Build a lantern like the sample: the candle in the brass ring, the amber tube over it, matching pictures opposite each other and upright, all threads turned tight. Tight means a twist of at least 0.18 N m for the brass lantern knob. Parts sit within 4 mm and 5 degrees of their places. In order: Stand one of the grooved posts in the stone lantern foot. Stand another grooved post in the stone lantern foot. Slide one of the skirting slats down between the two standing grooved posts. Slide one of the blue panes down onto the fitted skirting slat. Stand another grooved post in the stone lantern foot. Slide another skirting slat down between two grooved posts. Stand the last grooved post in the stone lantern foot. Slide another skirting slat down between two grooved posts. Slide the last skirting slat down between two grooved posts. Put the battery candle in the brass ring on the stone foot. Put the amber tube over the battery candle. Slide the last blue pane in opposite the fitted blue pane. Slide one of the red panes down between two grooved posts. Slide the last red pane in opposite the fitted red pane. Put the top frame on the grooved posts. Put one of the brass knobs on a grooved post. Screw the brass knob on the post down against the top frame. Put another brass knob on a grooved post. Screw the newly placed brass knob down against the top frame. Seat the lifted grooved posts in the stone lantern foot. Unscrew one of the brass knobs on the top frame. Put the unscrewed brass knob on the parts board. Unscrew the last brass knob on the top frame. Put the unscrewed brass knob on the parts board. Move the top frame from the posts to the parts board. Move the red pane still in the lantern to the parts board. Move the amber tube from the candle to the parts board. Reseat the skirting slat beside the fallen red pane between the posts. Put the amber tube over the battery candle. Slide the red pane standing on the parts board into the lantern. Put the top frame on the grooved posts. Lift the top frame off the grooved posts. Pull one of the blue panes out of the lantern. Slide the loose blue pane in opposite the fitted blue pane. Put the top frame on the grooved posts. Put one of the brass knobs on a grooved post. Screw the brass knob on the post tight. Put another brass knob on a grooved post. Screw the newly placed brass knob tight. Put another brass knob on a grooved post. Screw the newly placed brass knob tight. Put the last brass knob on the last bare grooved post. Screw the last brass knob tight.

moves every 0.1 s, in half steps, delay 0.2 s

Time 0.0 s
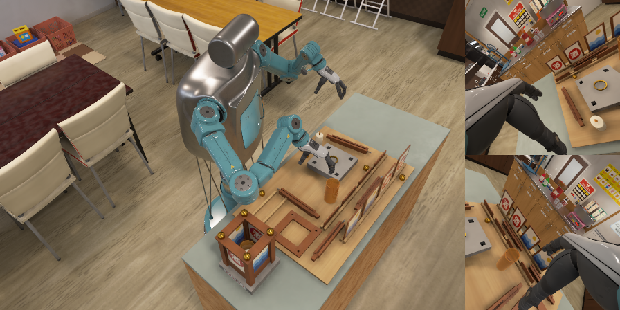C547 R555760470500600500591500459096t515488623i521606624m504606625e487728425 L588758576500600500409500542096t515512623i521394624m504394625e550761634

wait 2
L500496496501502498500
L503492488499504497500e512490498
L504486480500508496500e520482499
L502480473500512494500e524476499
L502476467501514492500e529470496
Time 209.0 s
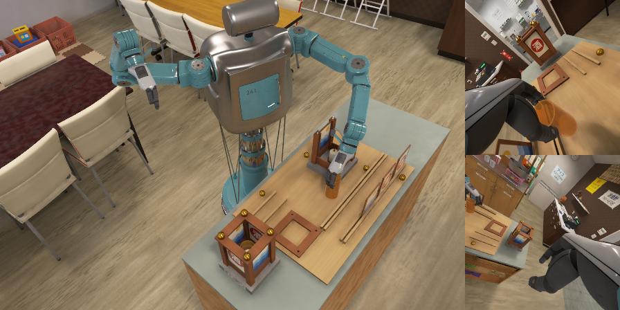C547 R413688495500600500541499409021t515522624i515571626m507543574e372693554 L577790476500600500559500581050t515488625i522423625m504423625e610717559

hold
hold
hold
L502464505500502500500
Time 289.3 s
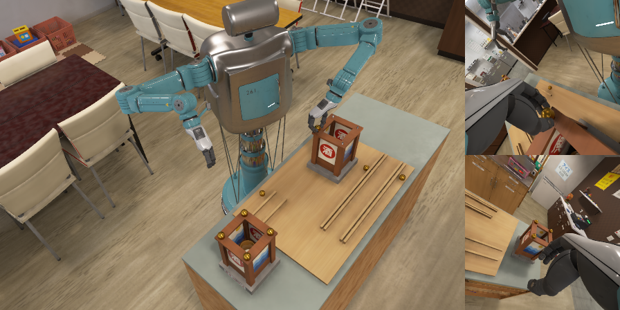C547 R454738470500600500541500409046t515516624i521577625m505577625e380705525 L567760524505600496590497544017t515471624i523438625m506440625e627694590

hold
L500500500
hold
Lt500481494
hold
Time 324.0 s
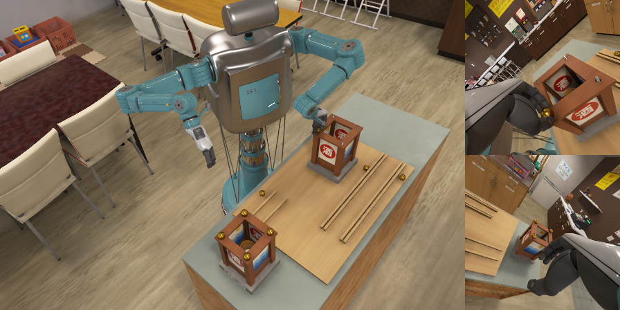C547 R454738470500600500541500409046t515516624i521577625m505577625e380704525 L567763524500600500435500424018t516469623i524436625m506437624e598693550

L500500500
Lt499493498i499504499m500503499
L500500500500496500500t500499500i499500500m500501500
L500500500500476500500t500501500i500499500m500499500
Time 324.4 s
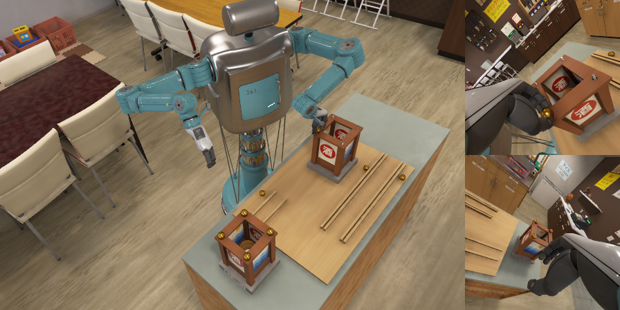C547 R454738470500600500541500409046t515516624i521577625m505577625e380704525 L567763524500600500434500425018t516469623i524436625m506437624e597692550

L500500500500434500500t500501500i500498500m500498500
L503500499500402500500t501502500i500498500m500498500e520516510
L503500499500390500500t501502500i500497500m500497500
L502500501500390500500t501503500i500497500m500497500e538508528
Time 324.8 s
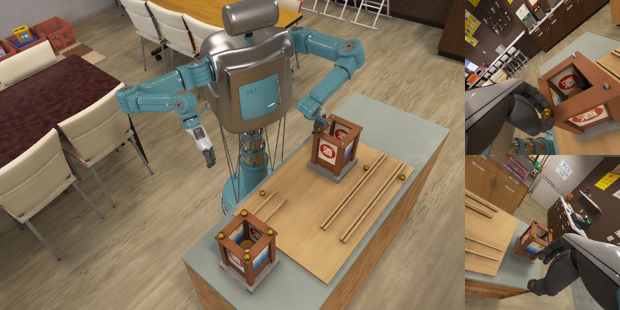C547 R454738470500600500541500409046t515516624i521577625m505577625e380704525 L567763524500600500461500408022t515471624i524434625m506435624e598693550

L502500501500390500500m500497500
L502500501500388500500t500503500e554504549
L502500501500388500500t499502500i500499500m500498500
L501500503500390500500t499502500i500499500e560498571
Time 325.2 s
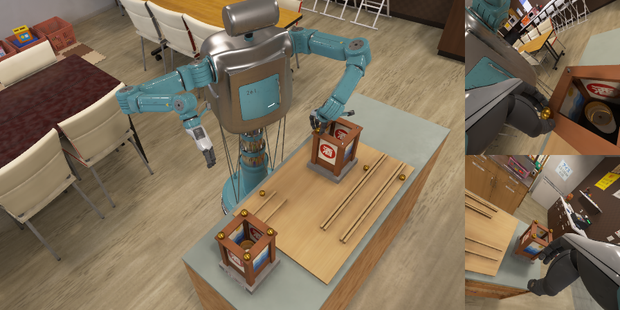C547 R454738470500600500541500409046t515516624i521577625m505577625e380705525 L567763524501600500540500409028t516474624i524431625m506432625e606696556

L499500502500390500500i500499500e557492578
L500498500500390500500t499499500i500501500
Re500498500 L502498501499390502500t500494500i500503500m500502500e544478586
L501500503499392502500t500497500i500504500m500503500
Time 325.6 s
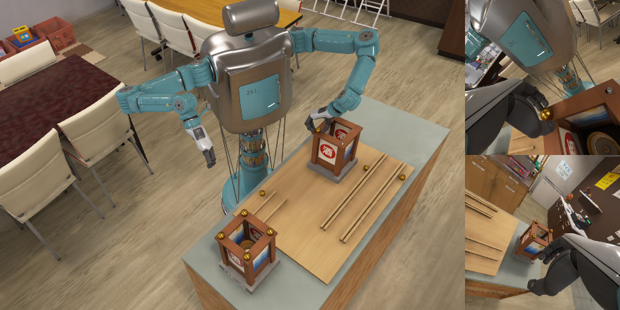C547 R454738470500600500541500409046t515516624i521577625m505577625e380705525 L567763524501600500595499467031t516476624i524430625m506430625e618695570

L499500502500398500500t500497500i500504500m500504500e519458567
L497500501500412500500t500497500i500504500m500504500
L498498499499450502500m500504500
L498498499499494502500t500499500i500501500m500499500
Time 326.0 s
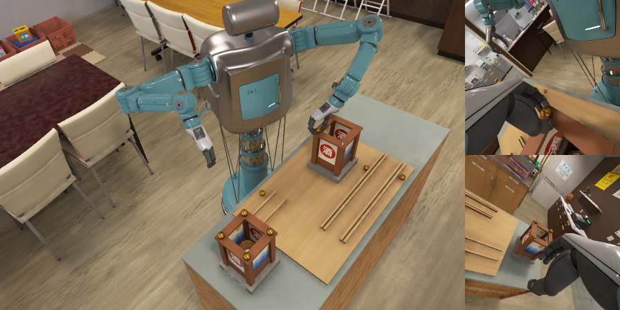C547 R454738470500600500541500409046t515516624i521577625m505577625e380705525 L568764524501600501591499542024t515472624i524434625m506433625e625689586

L501500498500542500500t500493498i499503499m500502499
L501500498500578500500t501488496i499505498m500504498
L501500498500600500500t500491497i499504498
L499500497500608500500t500491497i499505498e471534422
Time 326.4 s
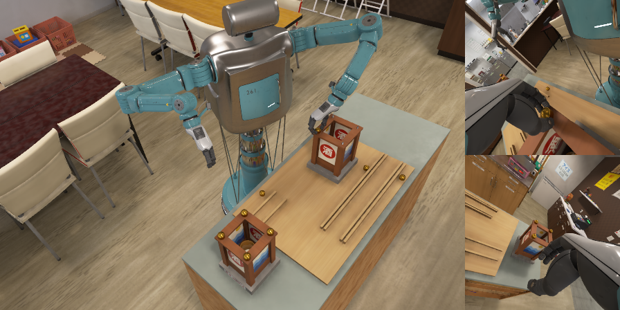C547 R454738470500600500541500409046t515516624i521577625m505577625e380705525 L567763524501600501593499536020t516470624i524436625m506434624e625688588

L499500497500612500500t499490497i499507498m500505498e457520412
L498500499502612501500t498489496
L498500499502612501500t497488496i499509498m500505498e442508417
L498500499500612500500t497492498i499506499m500503500
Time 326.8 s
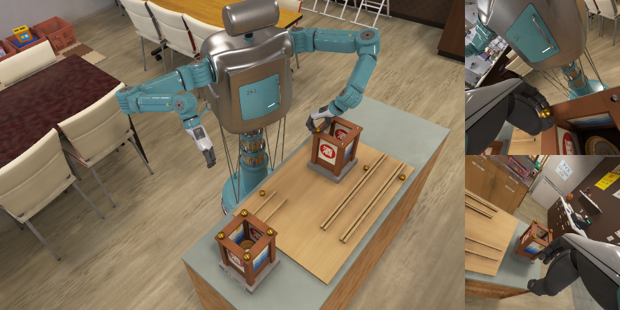C547 R454738470500600500541500409046t515516624i521577625m505577625e380705525 L568763524500600500591500459018t518469623i523435625m506436624e621696573

L498500499498612499500t497492498m500504499e435486431
L498500499499612497500t497490498i500504499m500505499
L498498499499612497500t496489497m500508497e445482455
L496500500500612500500t496491497i500502499
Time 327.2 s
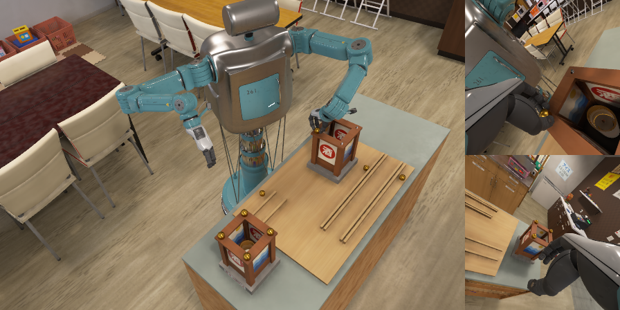C547 R455738470500600500541500409046t515516624i521577625m505577625e380705525 L568763524500600500533500405015t518467623i523440624m506435625e608697558

L496500500500612500500t495492497i500503499m500510496e466484478
L493500502498610499500t495494498m500507498
L492500503498574499500t497498500i500500501m500501500
L492500503500526500500t498502501i500498501m500496501
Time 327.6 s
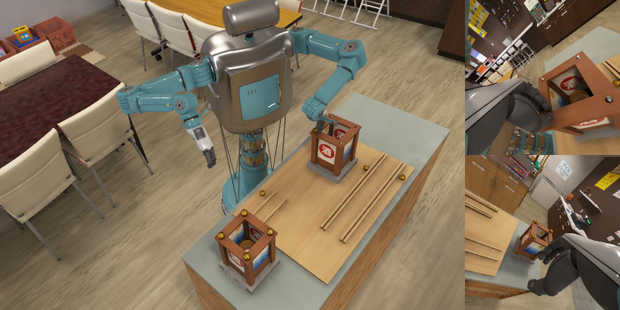C547 R455738469500600500541500409046t515516624i521577625m505577625e380705525 L568763523500600500454500411007t520462622i523443623m506438623e599694551

L495500502500468500500t497503501i500497501m500495501e500500500
L497500503500420500500t496504500i500496500m500495500
L499500502500394500500t497504500i500496500m500496500e523514513
L501500503500388500500t497506500i500494500m500495500
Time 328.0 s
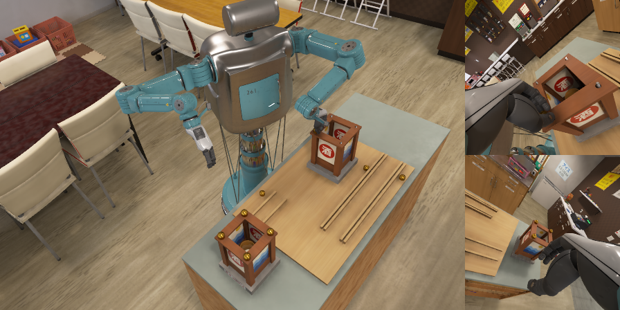C547 R454738470500600500541500409046t515516624i521577625m505577625e380705525 L567763524500600500450500414012t522465623i523441624m507435625e598693550

L502500501498388499500t496508501i501493501e543510532
L500500500500388500500t495509501i501492501m500498501e550502543
L500500500500388500500t496507501
L502500501500392500500t498503501e559500564
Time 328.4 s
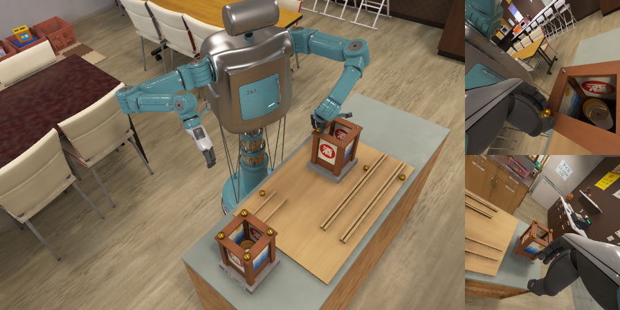C547 R454738470500600500541500409046t515516624i521577625m505577625e380704525 L567763524501600500529500404026t518472624i524434624m507429625e605696554

L502498501499426502500
L502498501499470502500
L498500499
hold
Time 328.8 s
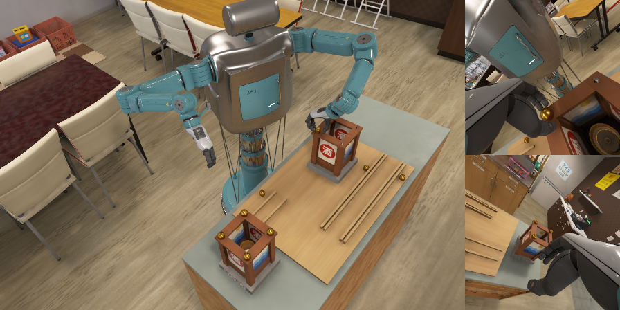C547 R455738470500600500541500409046t515516624i521577625m505577625e380705525 L567763524500600500580500440033t515477625i524430625m507429625e615696565

Lt500497500m500502500
L500500500t500493500i500503501m500505500
L498500499m500505500
L497500497t500494500i500504501m500505500
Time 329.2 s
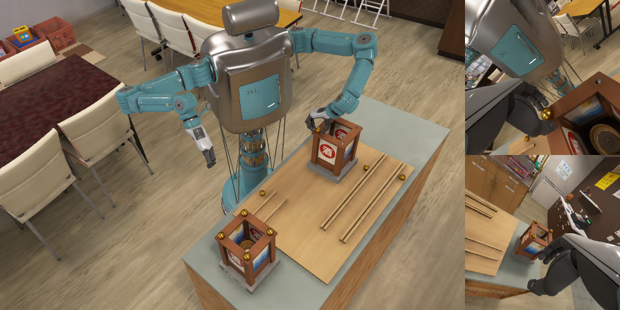C547 R454738470500600500541500409046t515516624i521577625m505577625e380705525 L567763524500600500580500441031t515476625i524430625m507430625e616696566

Lt500495500i500506500m500505500
Lt499500500i500507500m500505500
Lt500496499i499504499m500502499
Lt501484495i498508497m499506497
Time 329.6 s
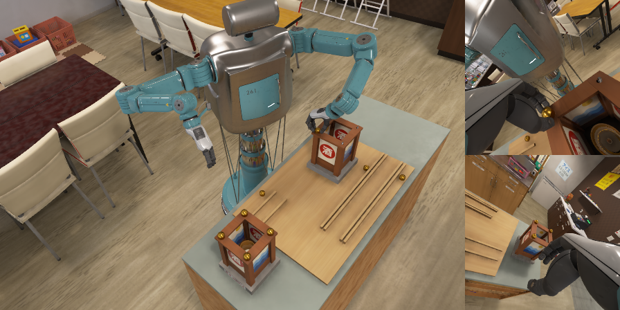C547 R454738470500600500541500409046t515516624i521577625m505577625e380705525 L567763523500600500580500440020t516470625i524434626m507436626e615696566

Lt503472489i498512495m499510494
Lt503469487i498514495m499513494
Lt502474490i498513496m500511496
L499500502500508500500i497514495m500511496
L500500500501516498500t502474489i497515495
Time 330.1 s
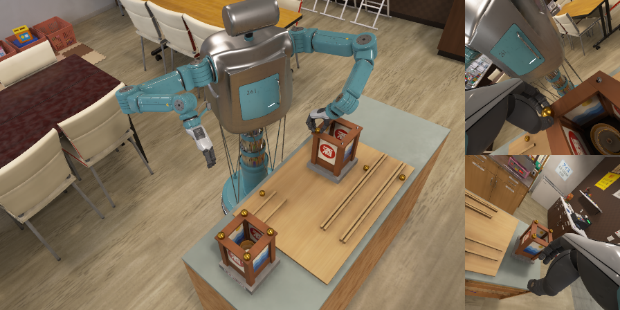C547 R455738470500600500541500409046t515516624i521577625m505577625e380705525 L567763523500600500580500440016t516467624i525436625m506438624e615696566

L500500500501522498500t502471488i497516495m500512495
L500500500500524500500t502470487i497517494e485494483
L500500500500524500500t501471487
L499500502500524500500
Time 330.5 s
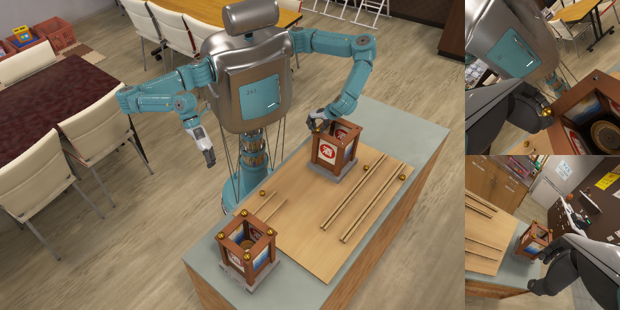C547 R454738470500600500541500409046t515516624i521577625m505577625e380705525 L567763523500600500574500433016t517467624i525435626m506438625e614697564

L499500502500524500500
L502500501501526498500t498471488
L501500503499526497500
L501500503498524499500
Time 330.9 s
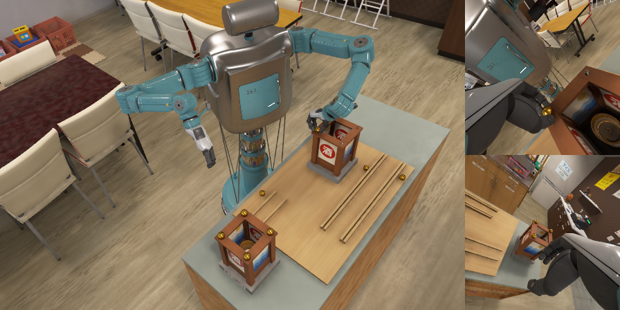C547 R454738470500600500541500409046t515516624i521577625m505577625e380704525 L567763523500600500562500421015t519467624i525435626m506439625e611696560

L501500503500516500500
L502500501t496471487
hold
hold
